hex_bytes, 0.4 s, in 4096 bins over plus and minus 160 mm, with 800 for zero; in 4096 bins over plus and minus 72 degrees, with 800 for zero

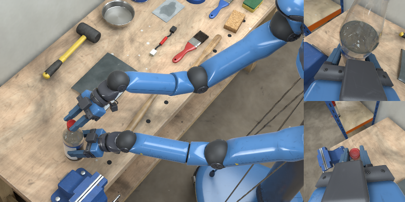R -159 1526 858, -69 59 -41, -51 0 86, 33. L -154 1683 858, -85 50 18, 20 0 98, 71. Camera 2655, 7 84 53, 100 -8 0

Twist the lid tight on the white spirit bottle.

8008078016987FB90EFFF8007FF80080080080051F
